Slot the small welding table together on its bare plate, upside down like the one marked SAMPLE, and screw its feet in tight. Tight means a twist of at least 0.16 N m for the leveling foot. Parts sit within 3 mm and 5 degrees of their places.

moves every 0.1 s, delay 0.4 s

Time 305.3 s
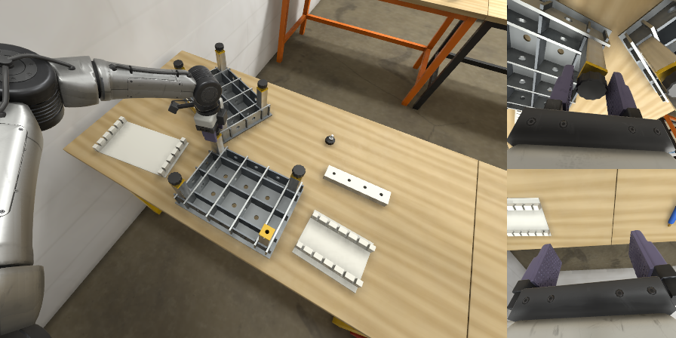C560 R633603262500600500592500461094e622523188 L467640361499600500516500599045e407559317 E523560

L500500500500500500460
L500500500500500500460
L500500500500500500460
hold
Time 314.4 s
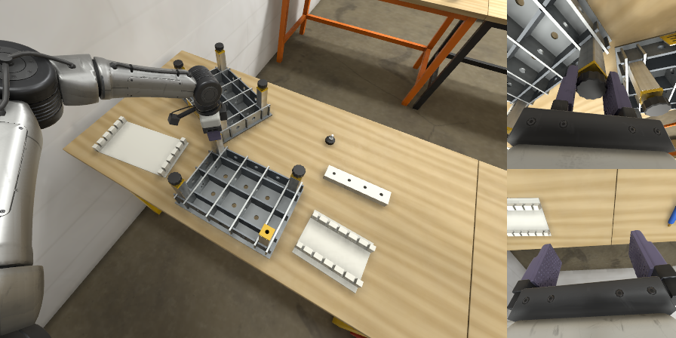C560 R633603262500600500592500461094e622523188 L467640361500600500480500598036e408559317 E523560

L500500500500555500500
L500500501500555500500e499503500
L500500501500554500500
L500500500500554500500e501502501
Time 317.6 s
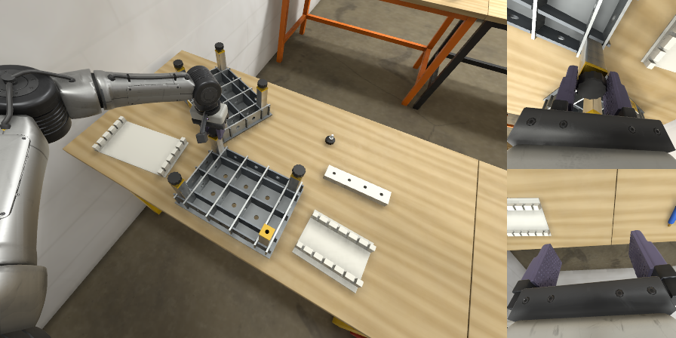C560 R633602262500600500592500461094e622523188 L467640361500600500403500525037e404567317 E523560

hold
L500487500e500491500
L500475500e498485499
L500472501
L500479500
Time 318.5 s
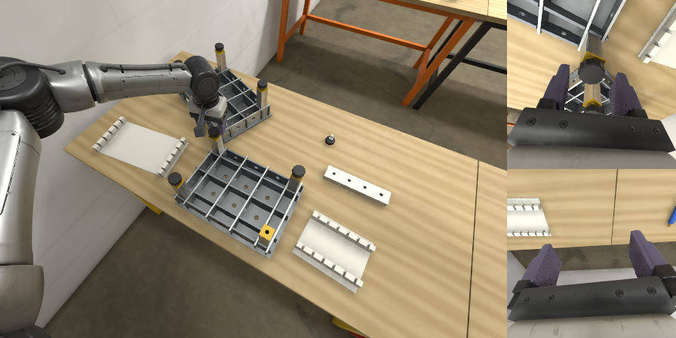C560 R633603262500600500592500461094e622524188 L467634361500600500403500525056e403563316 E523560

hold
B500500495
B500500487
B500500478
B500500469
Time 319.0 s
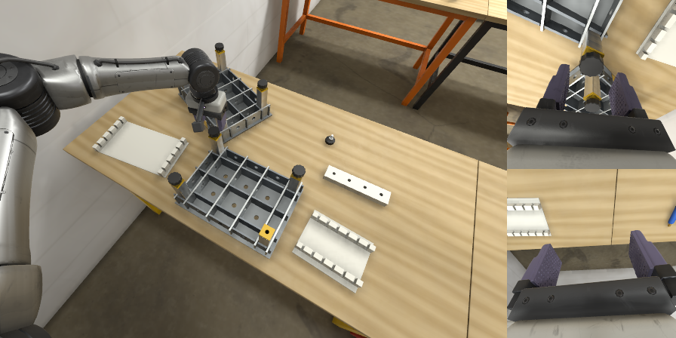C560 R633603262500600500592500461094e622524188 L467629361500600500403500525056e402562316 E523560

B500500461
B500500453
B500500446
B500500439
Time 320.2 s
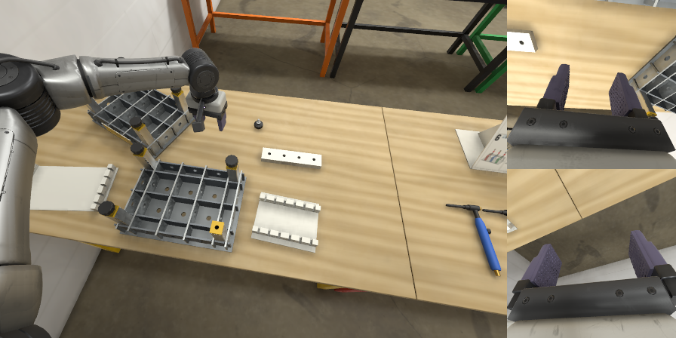C560 R633603262500600500592500461094e622524188 L467629361500600500403500525056e402562316 E523560

B500500420
B500500424
B500500428
B500500433
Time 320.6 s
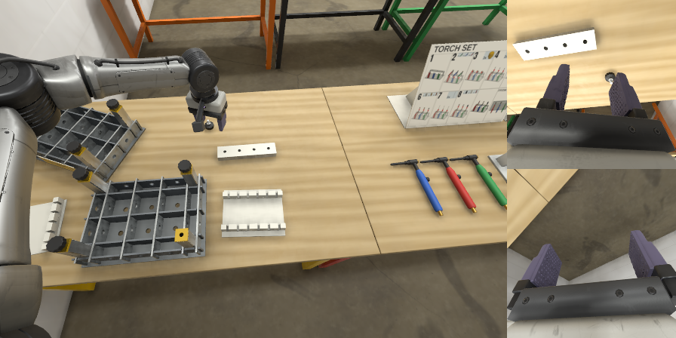C560 R633603262500600500592500461094e622524188 L467629361500600500403500525056e402562316 E523560

B500500438
B500500445
B501500452
B501500460
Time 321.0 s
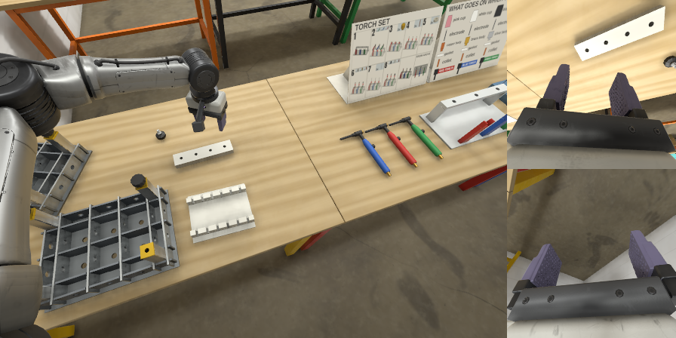C560 R633603262500600500592500461094e622524188 L467629361500600500403500525056e402562316 E523560

B500500468
B499500477
B500500486
hold
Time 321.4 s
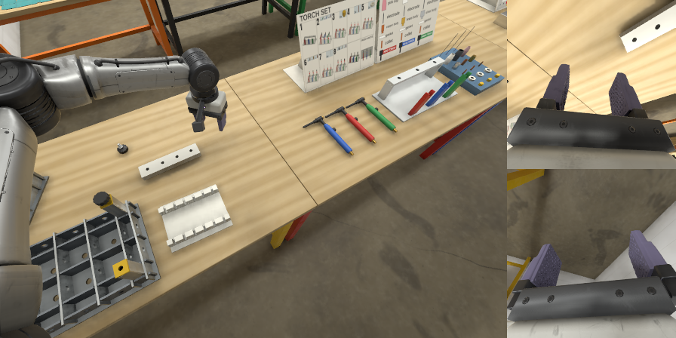C560 R633603262500600500592500461094e622524188 L467629361500600500403500525056e402562316 E523560

hold
hold
hold
hold
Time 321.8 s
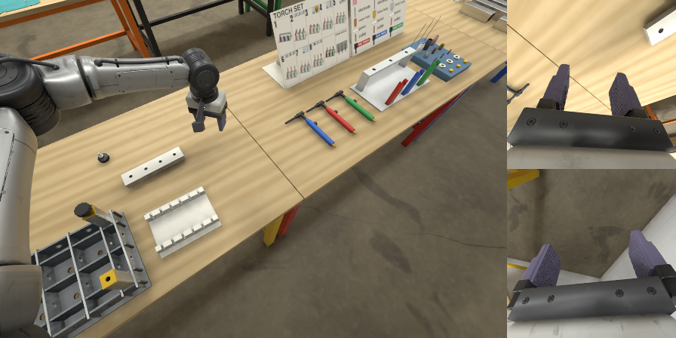C560 R633603262500600500592500461094e622523188 L467629361500600500403500525056e402562316 E523560

hold
L484504500500497500480
L468508500500493500500
L456511500500490500500
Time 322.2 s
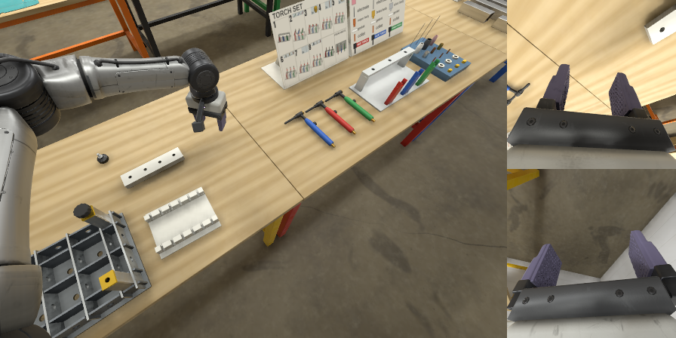C560 R633603262500600500592500461094e622523188 L467629361500600500403500525056e402562316 E523560

L452512500500489500500
L450513500500489500500e467504483
L450513500500489500500e470503483
L450513501500489500500e472506483
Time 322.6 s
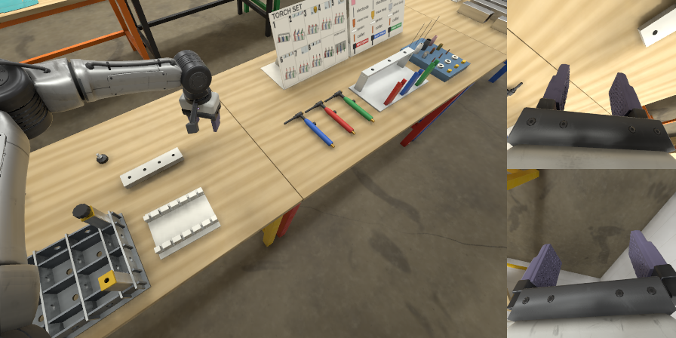C560 R633603262500600500592500461094e622524188 L460631361500600500402500521056e397563314 E523560

L450513501500489500500e473507482
L450513500500489500500e475506482
L450512500500489501500e477504481
L450512500500490501500e480504483
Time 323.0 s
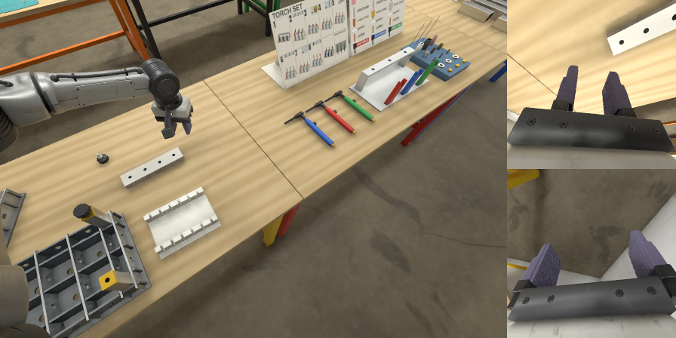C560 R633603262500600500592500461094e622524188 L442635361500600500400500506036e383565307 E523560

L450512500500490500500
L451513500500489500500
L450513500500489500500
L450512501500489500500
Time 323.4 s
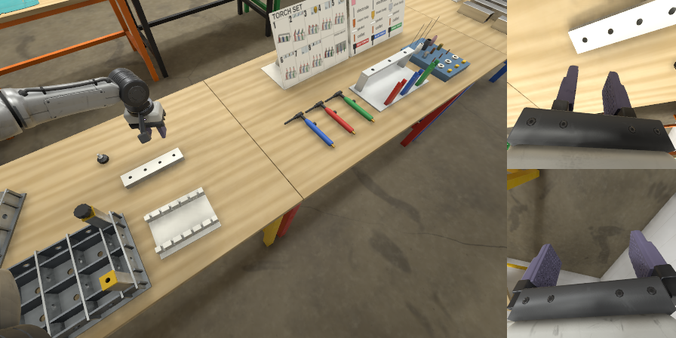C560 R633603262500600500592500461094e622524188 L418642361500600500401500488036e372568299 E523560

L450512501500489500500
L451512501500489500500
L450513500500489501500
L450513500500489501500
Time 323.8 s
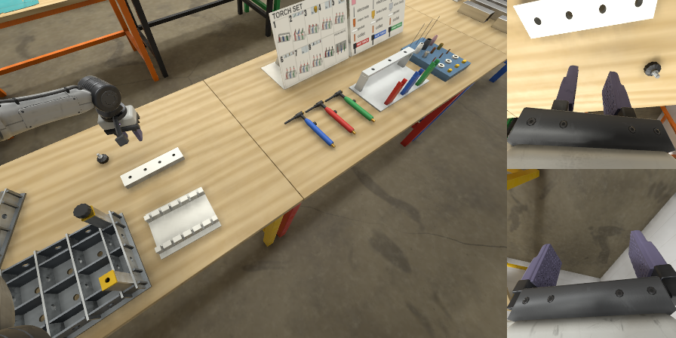C560 R633603262500600500592500461094e622524188 L396647362500600500404500472036e365570292 E523560

L452512500501489500500e499502500
L460510501501491500500e501503500
L470507501500494501500e502505501
L484504500500497501500e501503500
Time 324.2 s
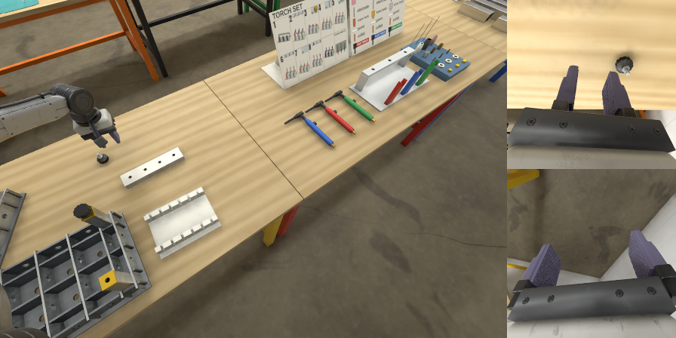C560 R633603262500600500592500461094e622524188 L374653362500600499410500456036e361573288 E523560

Le500500500
L500500500
hold
hold
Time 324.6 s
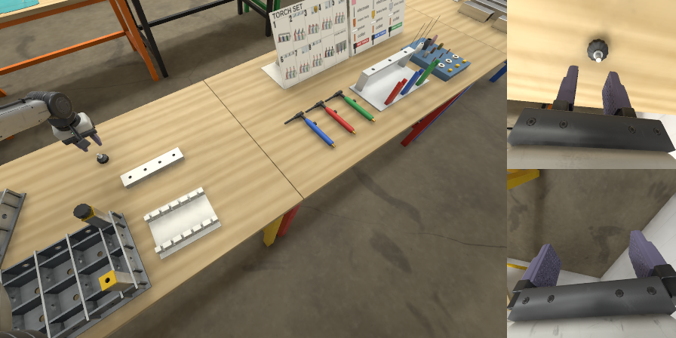C560 R633603262500600500592500461094e622523188 L357657362500600500417500445036e362575289 E523560

hold
L502514496
L504527491
L504528492
L502519497
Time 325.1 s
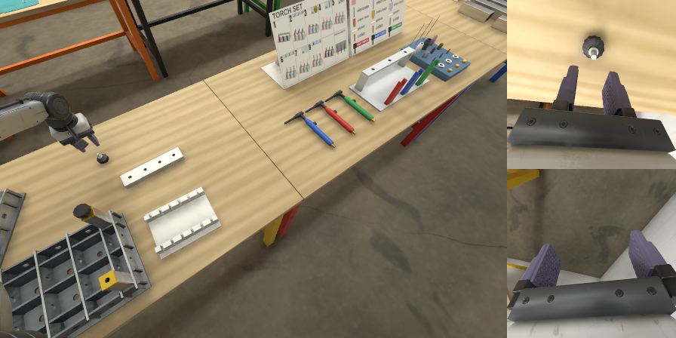C560 R633603262500600500592500461094e622523188 L356657362500600500417500444036e362575288 E523560

L500512501
L500509501
L501507500
L500505500
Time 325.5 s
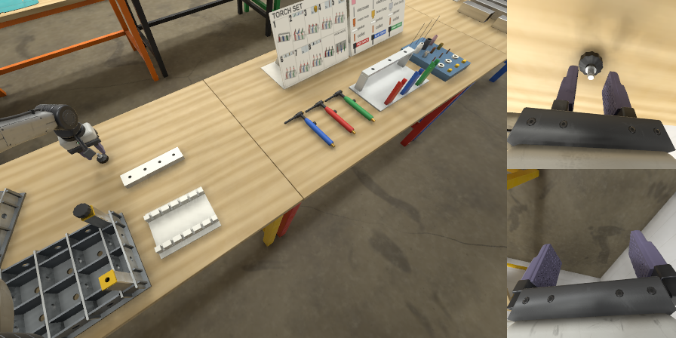C560 R633603262500600500592500461094e622523188 L357667359500600500417500444036e362578289 E523560

hold
hold
L500500500500500500464
hold
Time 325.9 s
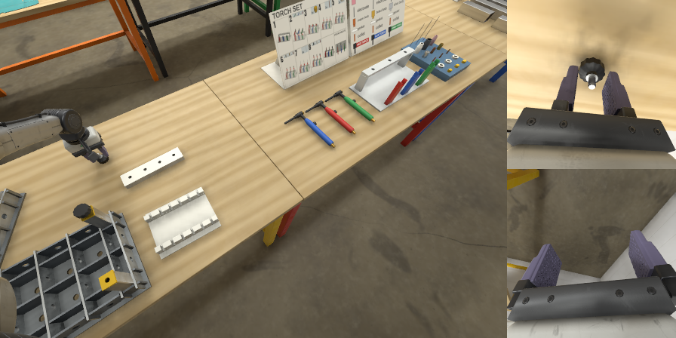C560 R633603262500600500592500461094e622523188 L357670359500600500417500444036e364580291 E523560

hold
hold
hold
hold
hold
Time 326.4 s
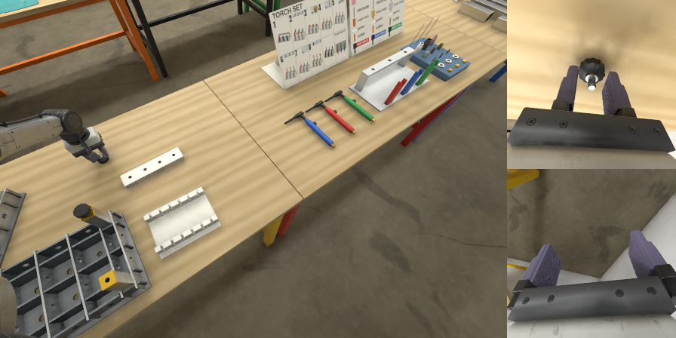C560 R633603262500600500592500461094e622523188 L357671359500600500417500444036e364580291 E523560

hold
hold
hold
hold
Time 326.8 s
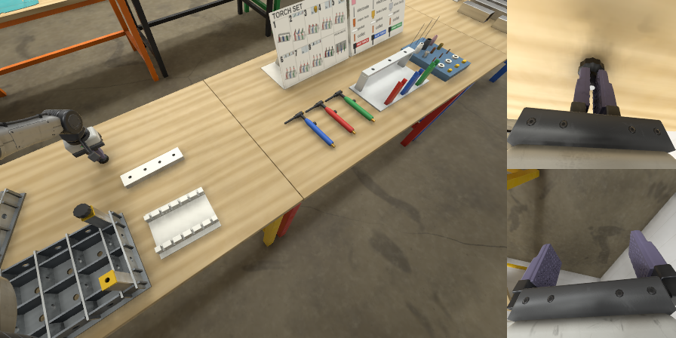C560 R633603262500600500592500461094e622523188 L357671359500600500417500444008e364580291 E523560

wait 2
L499500499
hold
L500500500
hold
L501498500
L503484499499499499500
L507469497499499498500
L521465494498500495500e487481488
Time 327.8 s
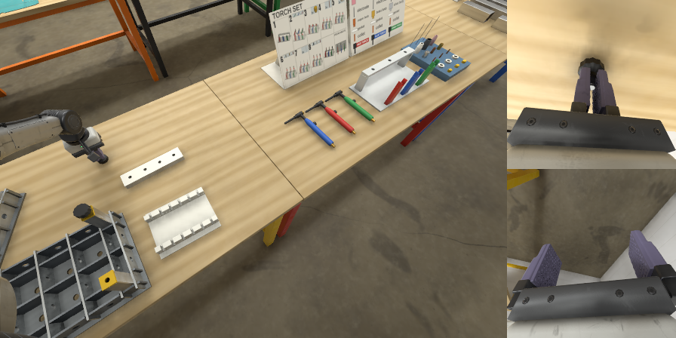C560 R633603262500600500592500461094e622523188 L357671359500600500417500444008e364580291 E523560

L536470489496500491500e489486488
L546475486494500489500e491492489
L548478484494500488500e493496492
L549478485494500488500e495495494
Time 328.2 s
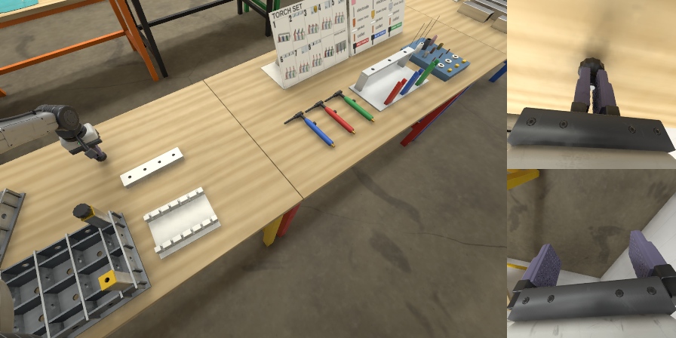C560 R633602262500600500592500461094e622523188 L358664359501600500417501444008e361577288 E523560

L549478485494499488500
L550478485494499488500
L550478484494500488500
L549478484494500488500
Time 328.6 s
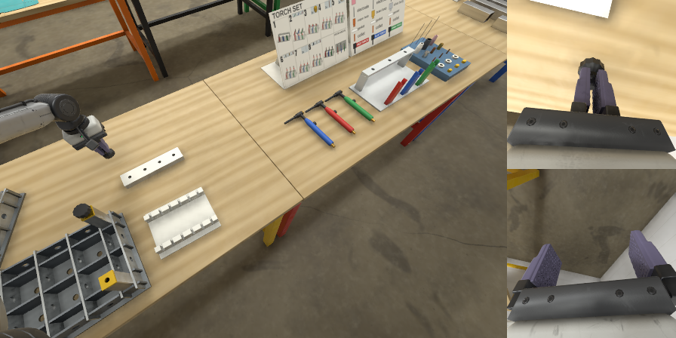C560 R633603262500600500592500461094e622523188 L376652353515599493418509443008e357573283 E523560

L549478485494500488500
L549478485494499488500
L550478485494499488500
L549478485494500487500e504497507
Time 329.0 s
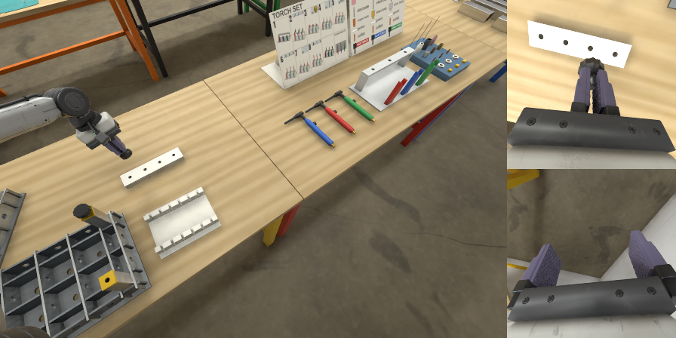C560 R633603262500600500592500461094e622523188 L397643347531594485421518442008e356571281 E523560

L549477485494500487500e505496508
L549477485494500488500e507497510
L549477485494499488500e507498510
L549477485495499488500e508498511
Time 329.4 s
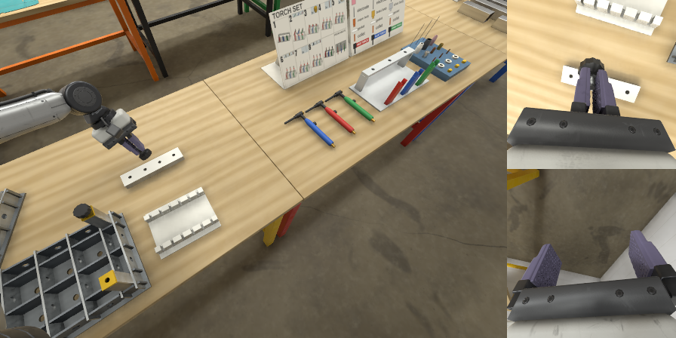C560 R633603262500600500592500461094e622523188 L418633340547586478425526439008e357571282 E523560

L549477486495500488500e510497512
L549477486495500488500e512498514
L548477486494499488500e513499514
L548477485494499488500e514500515
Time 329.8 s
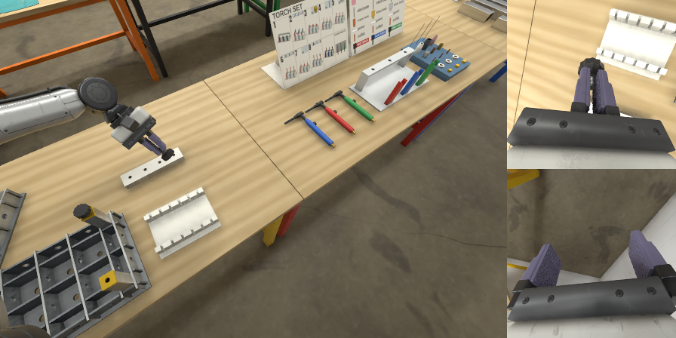C560 R633603262500600500592500461094e622524188 L439624334561574472430533436008e359570286 E523560

L548476485495499488500e516500516
L548476486495500488500e518500517
Re500500499 L548477486495500488500e519505517
L548477486495499488500e521514516
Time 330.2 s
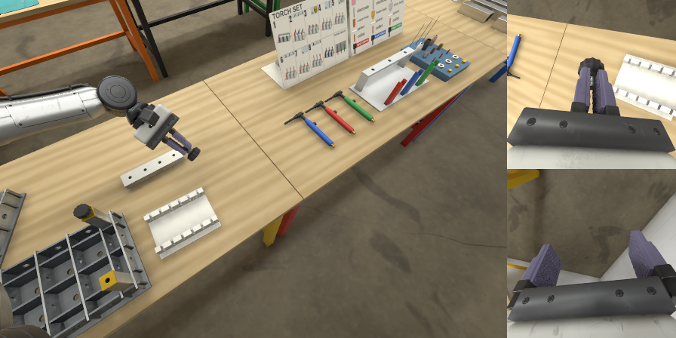C560 R633603262500600500592500461094e622524188 L460614327573560467437540433008e364569292 E523560

L548477486495499487500e521520516
L548477486495499487500e526526517
L547476486494499488500e528529516
L547476486494499488500e533531516
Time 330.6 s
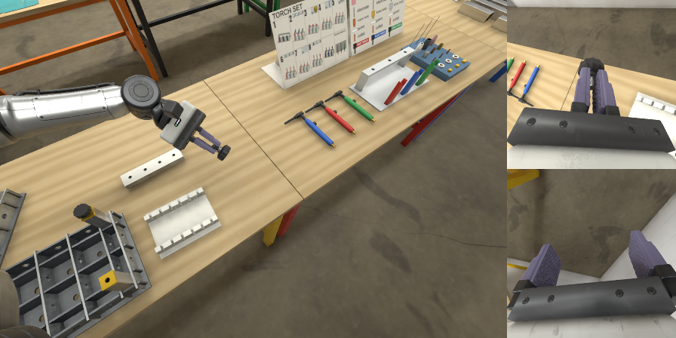C560 R633603262500600500592500461094e622523188 L480603321582544463444545430008e372569299 E523560

L547476486495499488500e535534514
L547477486495499488500e541535513
L545477487495499488500e541530511
L538481489496499490500e536520509
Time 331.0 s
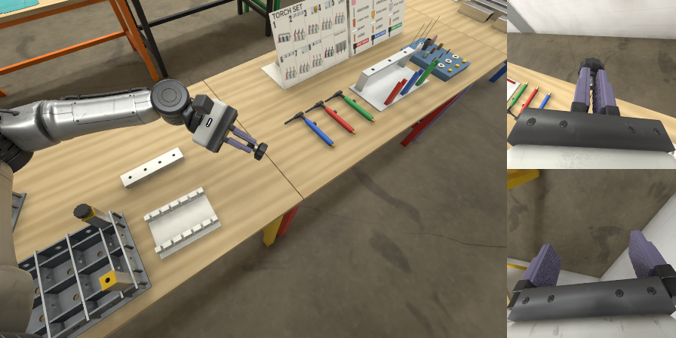C560 R633603262500600500592500461094e622524188 L501593315588526461453548426008e383579306 E523560

L528486492497500492500e526512506
L514492496
hold
L500500500
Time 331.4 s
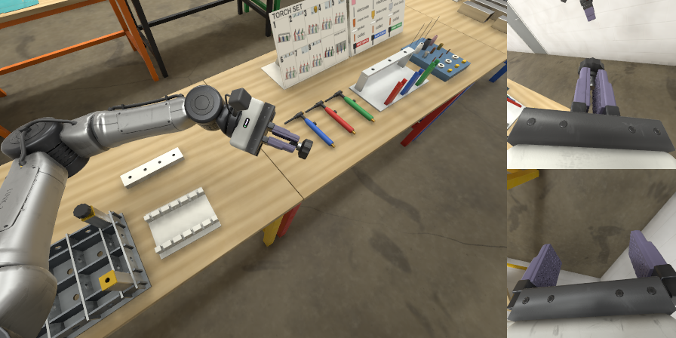C560 R633603262500600500592500461094e622523188 L521583309592508461462550422008e399593312 E523560

hold
hold
hold
B500500503
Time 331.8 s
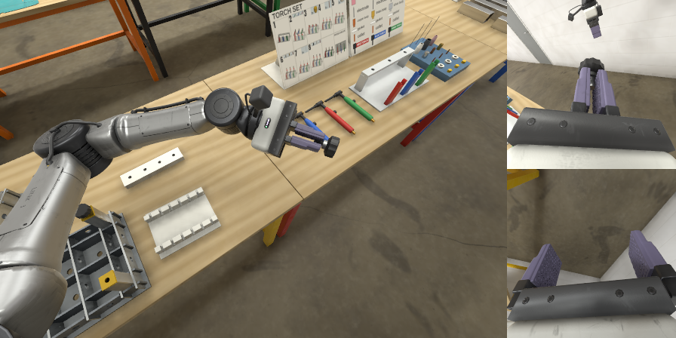C560 R633603262500600500592500461094e622523188 L528579306592500461466550421008e406595314 E523560

B499500511
B497501523
B496503536
B495504548
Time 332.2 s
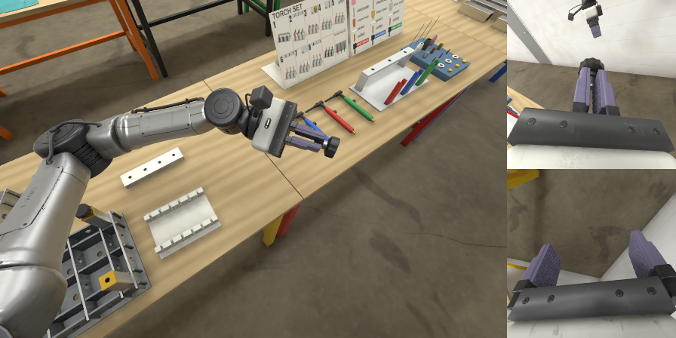C560 R633603262500600500592500461094e622524188 L528579306592500461466550421008e407595314 E523560

B495504557
B494504565
B493505571
B493507575
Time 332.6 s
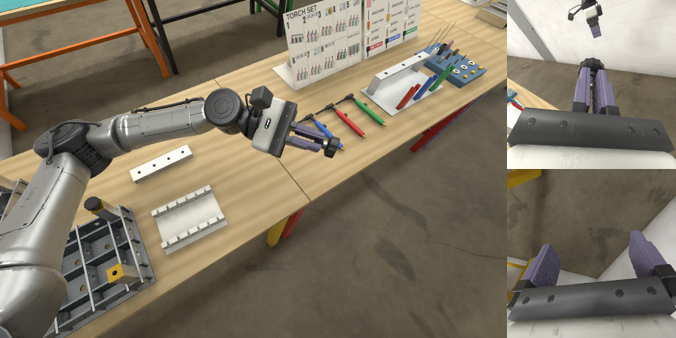C560 R633603262500600500592500461094e622524188 L529579306592500461466550420008e406595314 E523560

B494507577
B494507578
B495507575
B496508571
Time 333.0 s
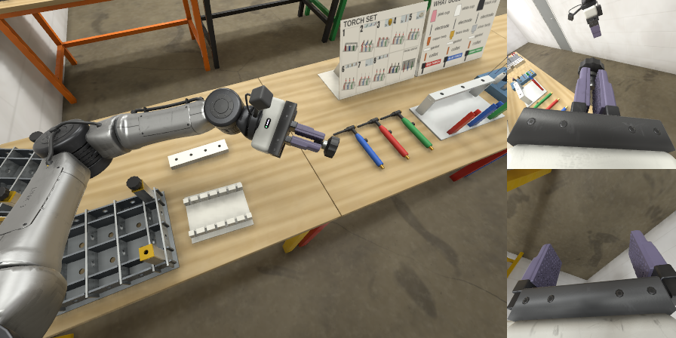C560 R633603262500600500592500461094e622524188 L528579306592500461466550421008e406595314 E523560

B496507564
B496506557
B498505547
B499504536
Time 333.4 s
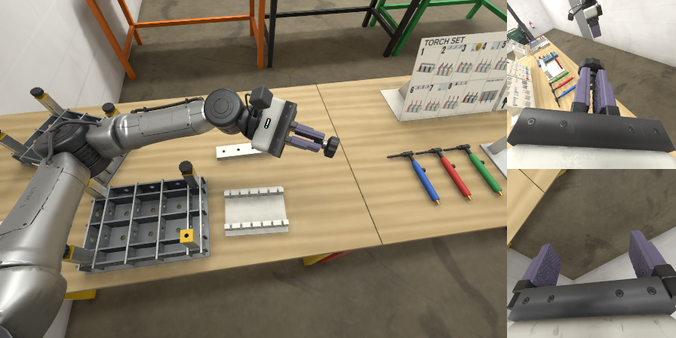C560 R633603262500600500592500461094e622523188 L528579306592500461466550421008e406595314 E523560

B499502524
B500501512
hold
hold
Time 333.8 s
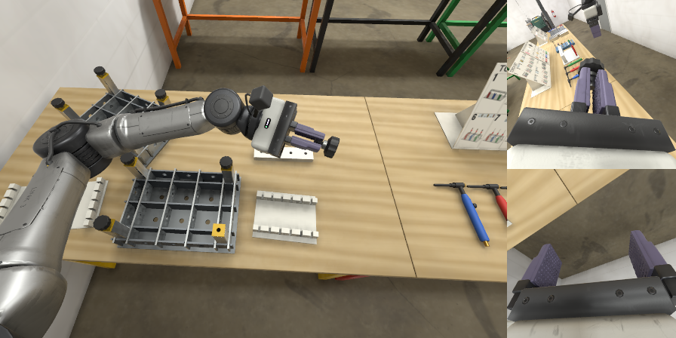C560 R633603262500600499592500461094e623523188 L528579306592500461466550420008e407595314 E523560

hold
hold
hold
hold
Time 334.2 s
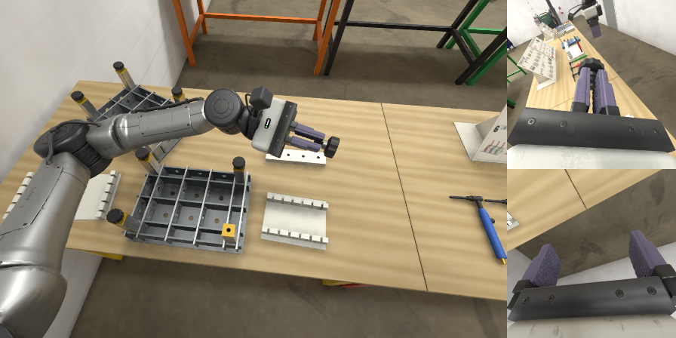C560 R633603262500600500592500461094e622523188 L528579306592500461466550421008e407595314 E523560

hold
R501500499
R502499498
R504498496500501500500
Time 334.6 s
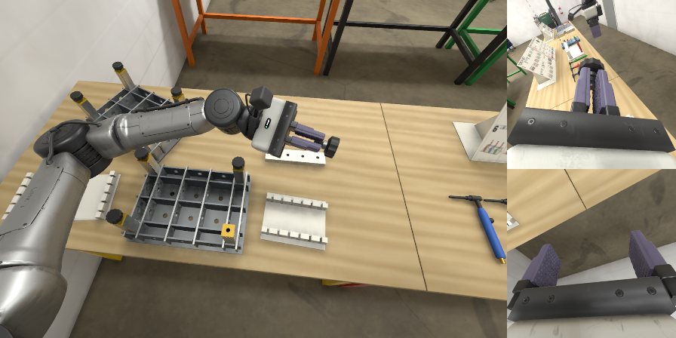C560 R633603262500600500592500461094e622524188 L528579306592500461466550421008e407595314 E523560

R506496495501502499500
R507495493501502499500
R508495491501503500500e499498489
R510495489501503500500e499498487
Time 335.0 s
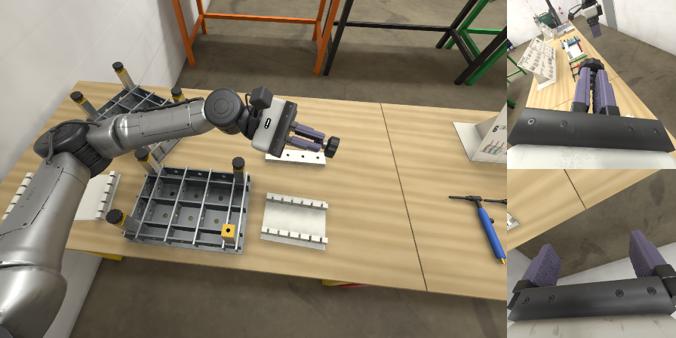C560 R634602261500600500592500461094e623524187 L528579306592500461466550421008e407595314 E523560

R512494487502503499500e500499485
R513494485502504499500e500500482
R513494484502504500500e500501481
R513494483502505500500e500503480
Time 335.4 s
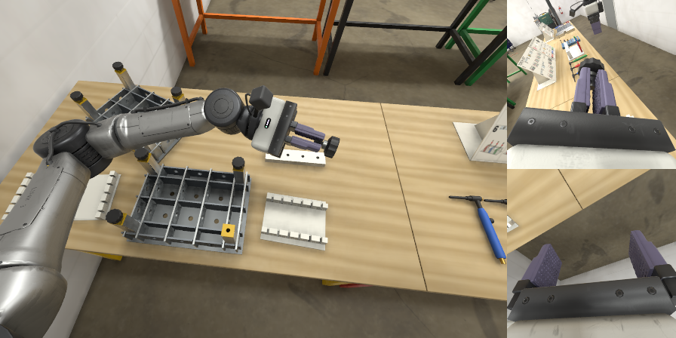C560 R637600258501600502590500457094e623523184 L528579307592500461466550421008e407595314 E523560

R513495482502505500500e500504479
R513496480502505500500e499505477
R513497480503505501500e499506476
R512498480503505501500
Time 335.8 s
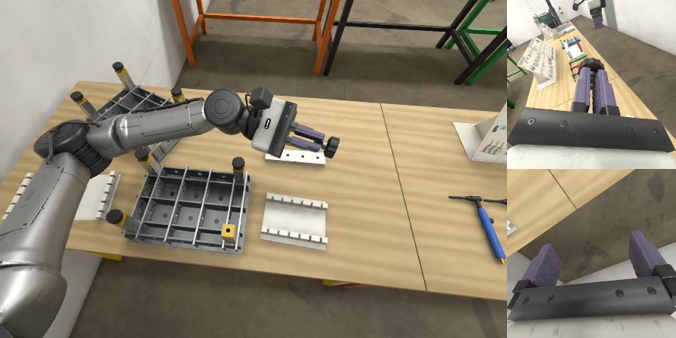C560 R643598252501600505588501453094e623524176 L528579306592500461466550421008e406595314 E523560

R511500479503505501500
R510503479503504502500
R508505481504504503500
R506506483504504503500e501518477
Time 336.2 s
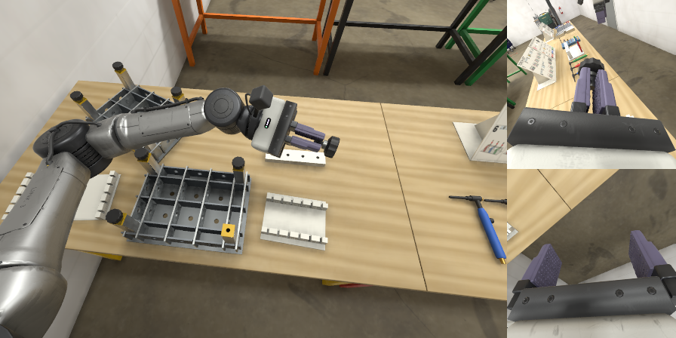C560 R648596243501600509584504446094e622526166 L528579306592500461466550421008e406595314 E523560

R505508485504503503500e502522478
R503510487504502504500e502522481
R501512489504502504500e502522484
R499513493504502505500e502523486
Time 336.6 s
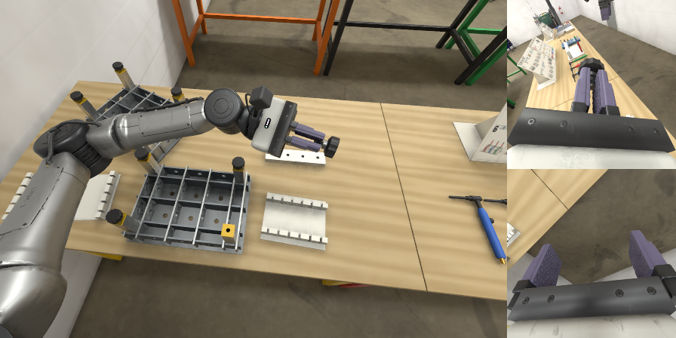C560 R652597235498599514580510441094e622531156 L528579306592500461466550421008e406595314 E523560

R497514497504500505500e503526489
R495514500504499505500e504527492
R493515504504499505500e504527494
R491514508504498504500e505527499
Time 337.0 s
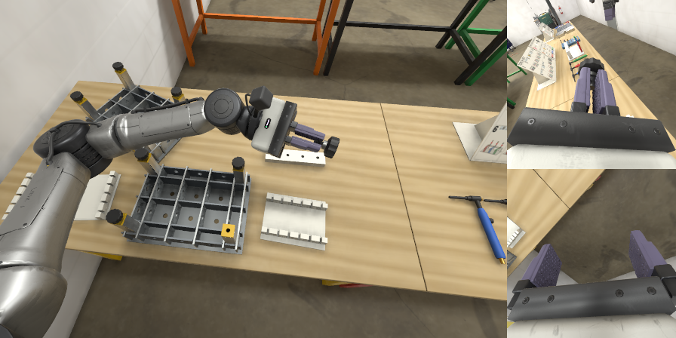C560 R653602229493598521577518439094e623540147 L528579306592500461466550421008e406595314 E523560

R489514512504496504500e505528501
R487512515504495504500e506525506
R484511519503494504500e507523510
R482509521503493504500e508521513
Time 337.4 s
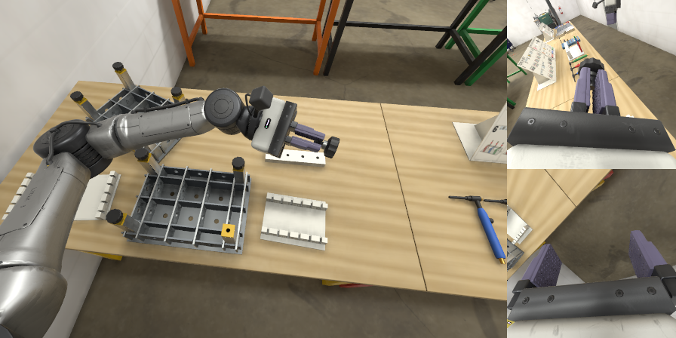C560 R651608230485595527576528441094e625552143 L528579306592500461466550421008e407595314 E523560

R480506523502492504500e508519516
R478504524502491503500
R477502525502490503500
R476499526501490502500e507512523 Le500501500
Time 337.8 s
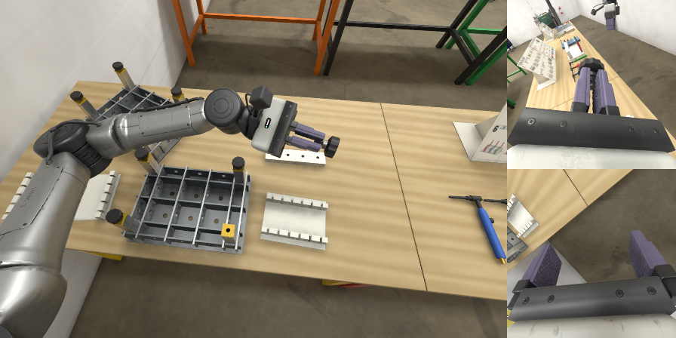C560 R645613237478593530579535449094e627562146 L528579306592500461466550421008e407595314 E523560

R475496525500489501500e508507525
R474492526500488500500e507502527 Le499500500
R475492524500488499500e507499527
R477489521499489498500e506496526
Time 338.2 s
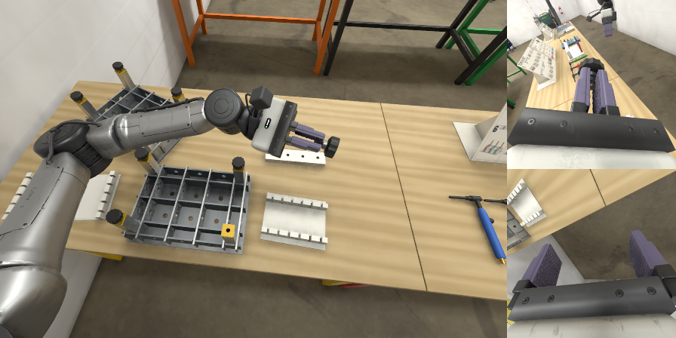C560 R635615247469591529583541462094e630570153 L528579306592500461466550421008e407595314 E523560

R478488519499489497500e505494526
R480487518499489496500e504492525
R481486516498490495500e502488524 Le500499500
R483486513498491495500e501486522
